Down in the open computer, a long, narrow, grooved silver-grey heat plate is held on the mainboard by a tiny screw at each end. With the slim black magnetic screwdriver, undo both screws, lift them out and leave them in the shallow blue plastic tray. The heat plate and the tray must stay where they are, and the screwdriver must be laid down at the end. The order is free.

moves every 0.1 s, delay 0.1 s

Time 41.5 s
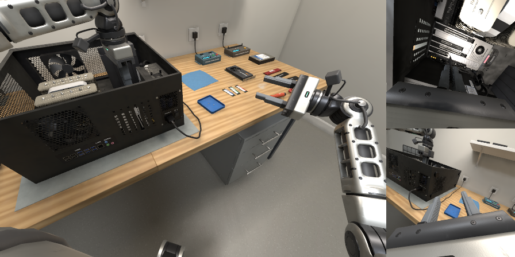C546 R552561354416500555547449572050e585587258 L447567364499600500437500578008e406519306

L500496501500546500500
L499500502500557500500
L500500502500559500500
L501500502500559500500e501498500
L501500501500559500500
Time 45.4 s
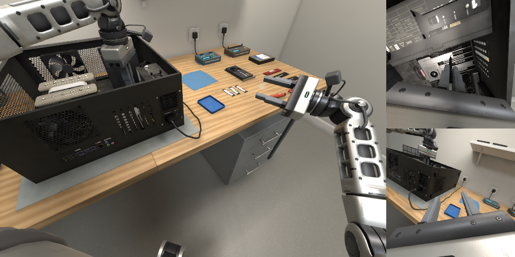C546 R552561354416500555547449572050e585588258 L449567365500600500509500400008e406522307

L499503502500444500500
L499503501500443500500
L498503501500443500500
L498504501500443500500
L498504501500443500500e500497500
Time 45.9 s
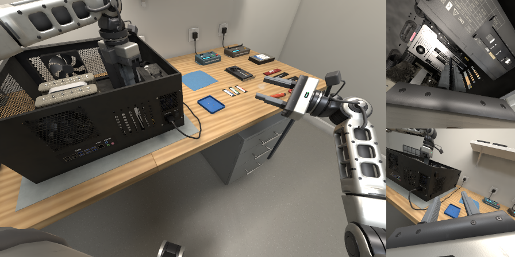C546 R552562354416500555547449572050e585588258 L448567366500600500591500460008e407522308

L498503500500444500500
L498503500500444500500
L498504500500443500500
L498504499500443501500
L499504499500444501500
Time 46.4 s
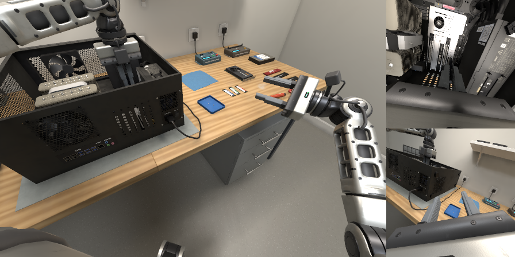C546 R551562354416500555547449572050e585588258 L447567366500600500580500560008e406521307

L499504499500444500500e498497498
L499504499500443500500
L499504498500447500500
L499504499500467500500
L499504500500488500500
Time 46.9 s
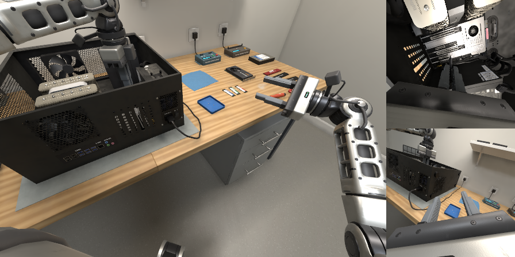C546 R551561354416500555547449572050e585588258 L447567365500600500498500600008e406520306

hold
hold
hold
L500498500
L500493500500504500500
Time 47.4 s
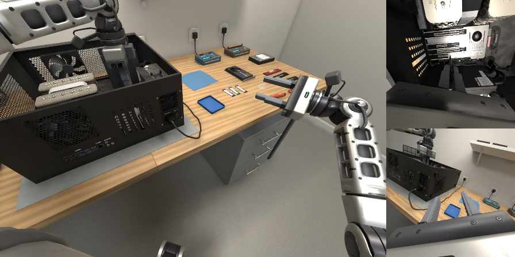C546 R551561354416500555547449572050e585588258 L447567365500600500478500598008e405520306

L500492501500525500500
L500496502500547500500
L500500502500556500500
L501500502500558500500
L501499501500559500500
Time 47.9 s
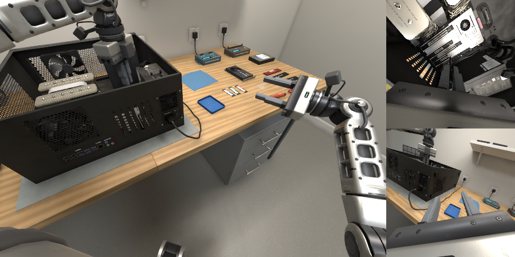C546 R552561354416500555547449572050e585588258 L447565365500600500536500593008e406520307

L501500501500559500500e502498501
L501501501500559500500
L502500501500559500500
L502500500500559500500
L502500500500559500500
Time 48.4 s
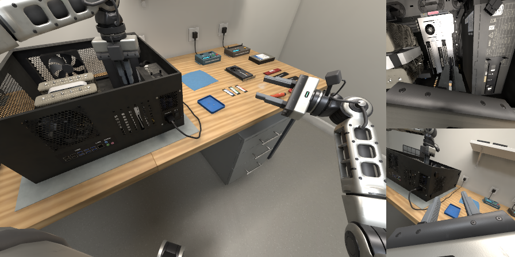C546 R552561354416500555547450572050e585587258 L448565366500600500600500508008e407520307

L502500499500559500500
L502500499500559499500
L501500499500558499500e499498499
L500500498500558500500
L500499498500559500500
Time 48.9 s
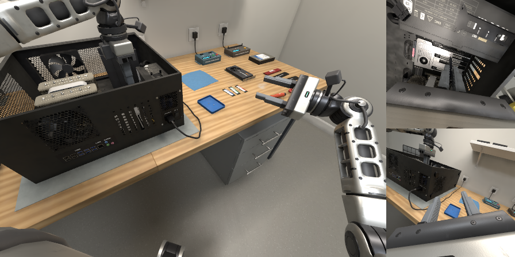C546 R552561354416500555547449572050e585587258 L449565366500600500551500414008e407520307

L500500498500559500500
L500501499500559500500
L499500499500559500500
L499500498499559500500
L499500498499557500500
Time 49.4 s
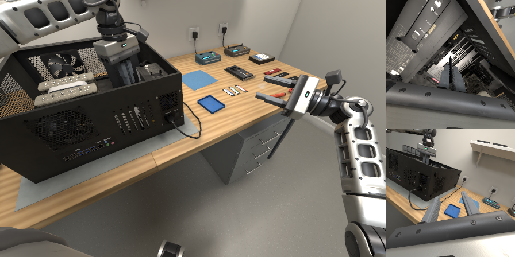C546 R552561354416500555547449572050e585587258 L448565365500600500444500417008e406522307

L499500499500547500500e499497499
L499500500500534500500
L499499500500518500500
L500500500500506500500
hold
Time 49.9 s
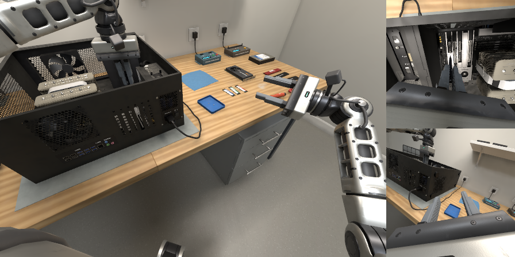C546 R552561354416500555547449572050e585587258 L448565364500600500403500477008e406521307

hold
hold
L500504500
L501508500
L500508500
L500505500500496500500
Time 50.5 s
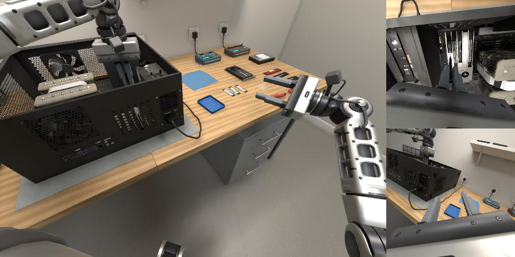C546 R552561354416500555547449572050e585587258 L448566364500600500402500478008e406522307

L501504500500476500500
L501504501500455500500
L501504501500445500500
L501504502500443500500
L501504502500443500500
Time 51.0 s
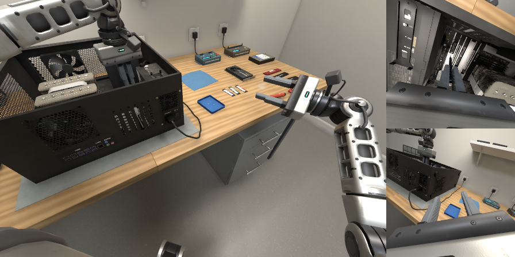C546 R551561354416500555547449572050e585587258 L448567364500600500422500437008e406522307

L501504502500443500500
L500504502500443500500e500496499
L499504502500442500500e500497500
L499504502500442499500
L499504502500443500500
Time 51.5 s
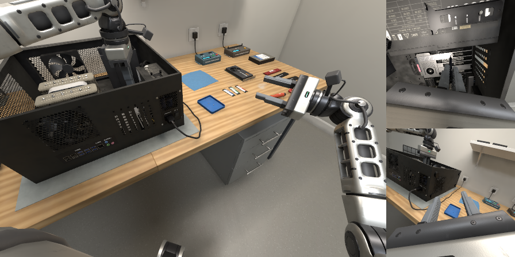C546 R552561354416500555547449572050e585587258 L449567365499600500518500402008e407521308

L499504502500443500500
L498504501500443500500
L498504501500442500500e498497497
L498504501500442500500
L498504500500443500500
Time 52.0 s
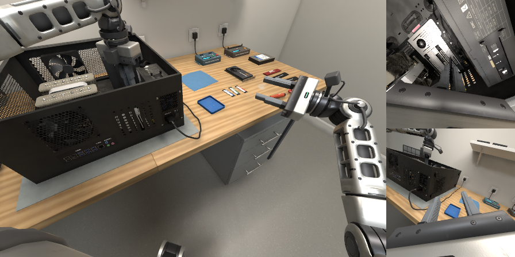C546 R551562354416500555548449572050e585588258 L448567366500600500598500480008e407521308

L498504500500443500500
L498504499500442500500
L498504499500442500500
L499504499500443500500
L499504499500443500500
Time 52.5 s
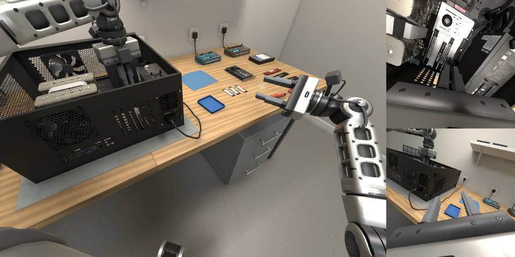C546 R551561354416500555547449572050e585587258 L447567366500600500572500569008e406521307

L500504499500443500500e498497498
L500504499500442500500
L500504499500442500500
L500504499500447500500
L500504499500467500500
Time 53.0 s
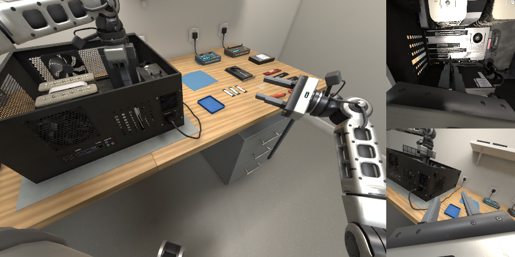C546 R552561354416500555547449572050e585588258 L447567365499600500463500593008e406520307

L500504500500488500500
hold
hold
hold
hold
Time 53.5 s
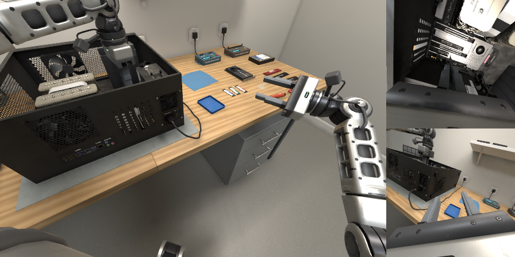C546 R552561354416500555547449572050e585588258 L447567365500600500438500578008e405520306

L500503500
L500498500
L500493500500504500500
L500493501500524500500
L500496502500547500500
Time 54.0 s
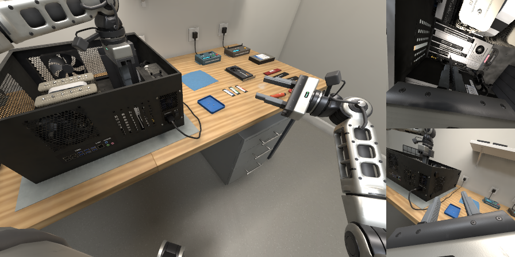C546 R552562354416500555547450572050e585588258 L447566364500600500440500580008e406519306

L499499502500557500500
L499500502500558500500
L500500502500558500500e501498500
L501500502500559500500
L501499501500559500500
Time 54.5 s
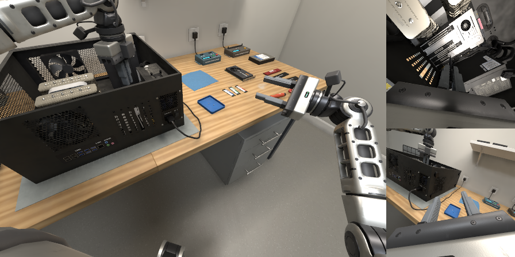C546 R552561354416500555547449572050e585588258 L447565365500600500535500594008e406519307

L501500501500559500500
L502500501500559500500
L502500501500559500500
L502500500500559500500
L502501500500559500500
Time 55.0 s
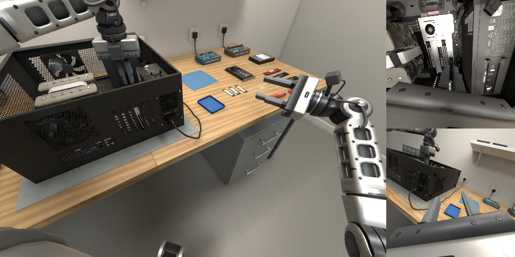C546 R552561354416500555547449572050e585588258 L448565366499600500600500509008e407520307

L502500499500559500500e500499500
L502500499500559500500
L501500499500559499500
L500500498499559500500
L500500498500559500500
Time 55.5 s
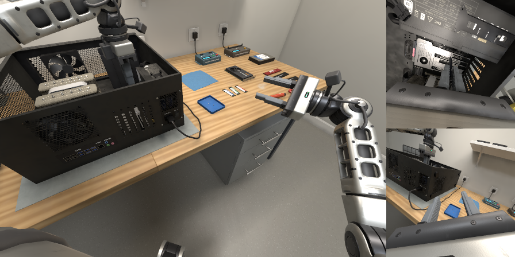C546 R552562354416500555547449572050e585588258 L449565366500600501551500414008e407521308

L501500498500559500500
L500500498500558500500e499498499
L499500498500556500500
L499500499500546500500
L499500499499534500500
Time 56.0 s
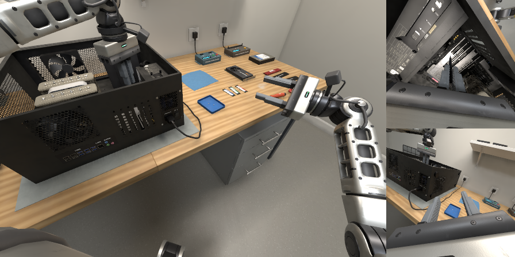C546 R551561354416500555548450572050e585588258 L449565365500600500455500411008e406521307

L500500500499518500500
L500500500500506500500
L500500500
hold
hold
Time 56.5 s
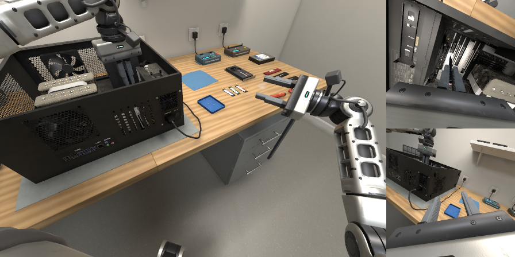C546 R552561354416500555547449572050e585587258 L448565364500600500422500437008e406522307

L500504500
L499507500
L499507500
L500505500500496500500
L501503501500476500500
L501502501500456500500
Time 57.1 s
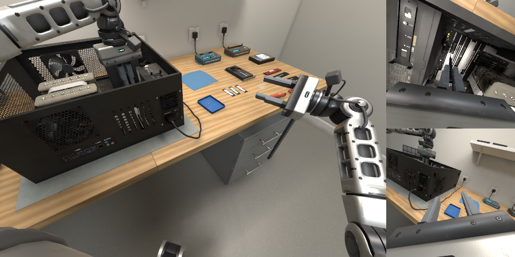C546 R552561354416500555547449572050e585587258 L448567364500600500424500435008e406523307

L501503502500446500500
L501503502500444500500e501496500
L500503502500443500500
L500503502500443500500
L499503502500444500500
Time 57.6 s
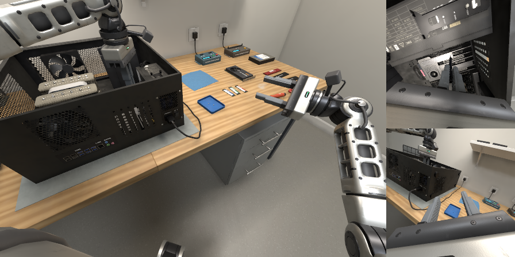C546 R552561354416500555547449572050e585587258 L449567365500600500509500400008e407522308

L499503502501444500500
L498503502501443500500
L498503502500443500500
L498503501500443500500
L498503500500444501500
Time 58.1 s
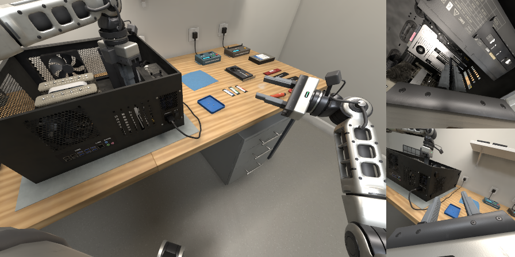C546 R552561354416500555547449572050e585587258 L448567366500600500592500460008e407522308

L497503500500444500500e498496498
L497503500500443500500
L498503499500443501500
L498503499500444501500
L498503499500444500500
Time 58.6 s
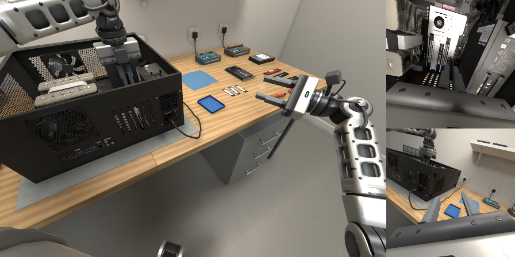C546 R551561354416500555547449572050e585587258 L447567366500600500580500561008e406520307

L498503499500443500500
L499503499500443501500
L500503498500447501500
L499503499500467500500
hold
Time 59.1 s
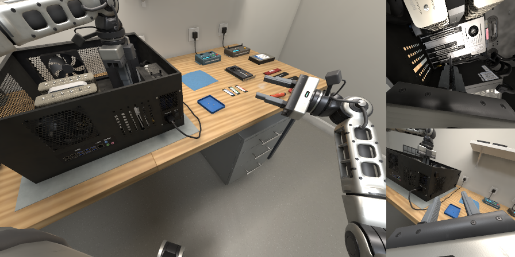C546 R551561354416500555547449572050e585587258 L447567365500600500488500599008e405520306

L500503500499498500500
L500503500
hold
L499502500
L500497500
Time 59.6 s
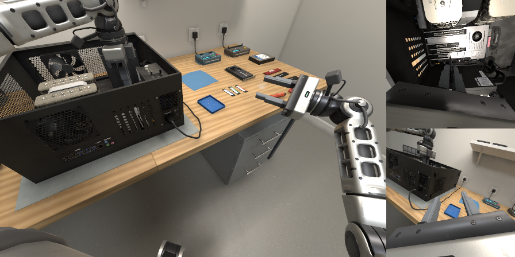C546 R552561354416500555547449572050e585587258 L447567365500600500478500598008e405521306

L500492500
L500489500
L500490500500504500500
L500495501500525500500
L500499502500547500500e502497501
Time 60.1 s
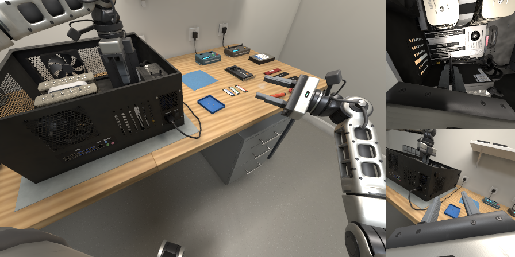C546 R552561354416500555547449572050e585587258 L447563365500600500480500598008e406519306

L500501502500556500500
L501500502501558500500
L501500501501559500500
L501500501500559500500
L501500501500559500500
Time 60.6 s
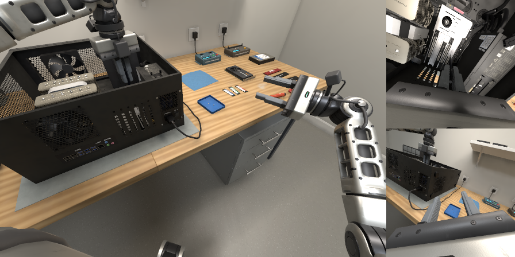C546 R552561354416500555547449572050e585587258 L447563366500600500580500560008e407519307

L502500501500559500500
L502500500500559500500e502499502
L502500499500559500500
L502500499500559500500
L501500499500559500500
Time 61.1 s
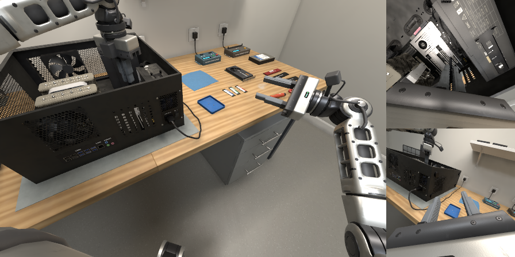C546 R552562354416500555547449572050e585588258 L448564366500600500589501454008e407520308

L501500499500559500500
L501500498500559500500
L501500498499559500500e500497499
L500500498499559500500
L500499499500559499500
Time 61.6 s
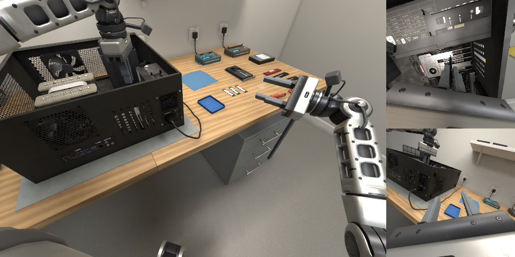C546 R551561354416500555547450572050e585588258 L449564365500600500508500400008e407521307

L499500498500558500500
L499500498500558500500
L499500499500558500500
L498500499500551500500
L498500499500541500500
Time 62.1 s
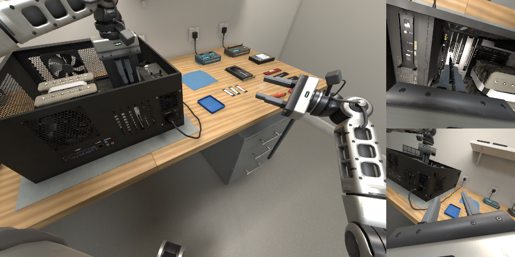C546 R552561354416500555547449572050e585587258 L448563364500600500410500457008e406522307

L500500500500524500500
hold
L500500500
L500500500500500500500
hold
L500500500
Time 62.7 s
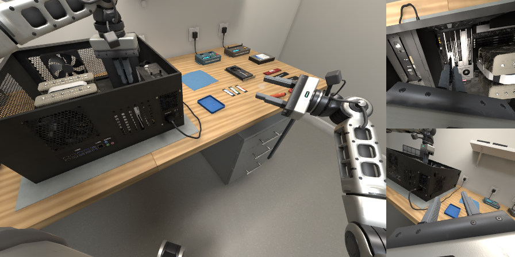C546 R552561354416500555547449572050e585587258 L448563364500600500401500485008e406522307

hold
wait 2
L500492500
L500483499501500500500
L501471495505500500500
L500462491508498500500e491485491
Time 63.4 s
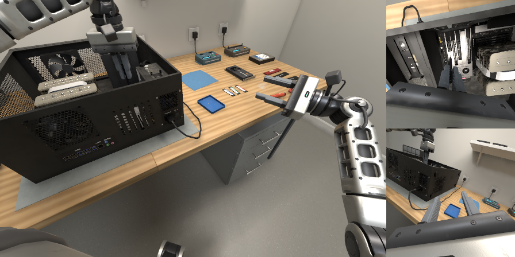C546 R552561354416500555547449572050e585587258 L448558364500600502401500485008e406521307

L501453487513489499500e486482485
L505448485517479496500
L512448487517474493500
L521451492514472491500
L533460502507472489500
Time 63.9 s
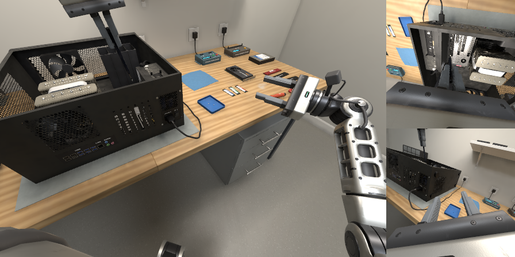C546 R552561354416500555547449572050e585587258 L452531357501596529411515456008e401512301

L544470511502473487500
L551483516499474486500
L553493517498474486500
L554502518497473487500
L553510518497473487500
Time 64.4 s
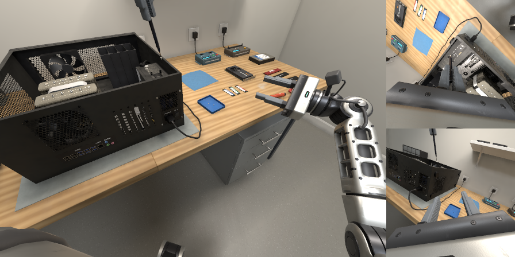C546 R551561354417500555548449572050e585587258 L477520364508594533450532419008e419503309

L551519518497473487500
L547528517496473488500
L542537517494473490500
L536544516492472492500
L531549514492472493500
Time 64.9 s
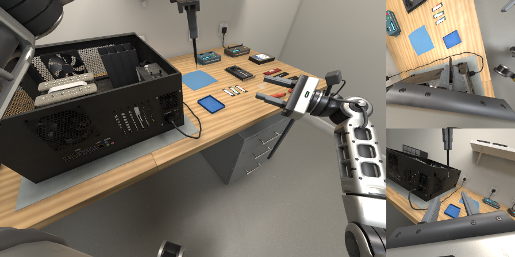C546 R552561354417500555548449572050e585587258 L503534373512595529504528404008e441506316

L527553513493472494500
L522555511493471495500
L518555509494472496500
L511547506497479497500
L504538503499487498500
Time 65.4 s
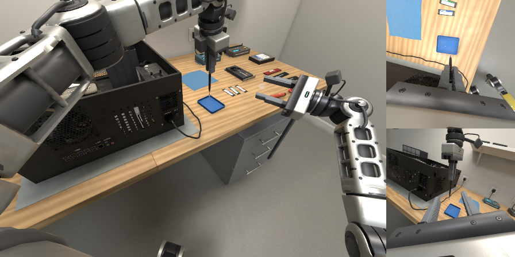C546 R551561354417500555548449572050e585587258 L516561379508597521551514415008e459519319

L500527501
L500517500500499499500
L500509499
L500504500500500500500
hold
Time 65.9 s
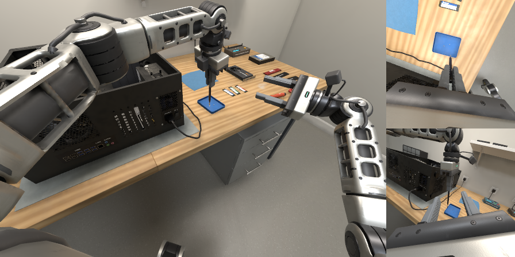C546 R552561354416500555547449572050e585587258 L517575380508597521561512422008e459526320

L500500500
hold
hold
hold
L500506505501500499500
L501511510502500497500
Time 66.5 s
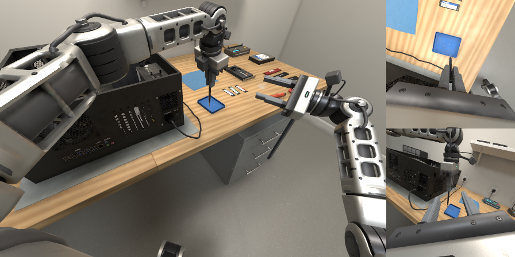C546 R551561354416500555547449572050e585587258 L517575380508597521561512422008e459526319

L503512506
L504508498
L505505493
L505503493
L504502495498501498500
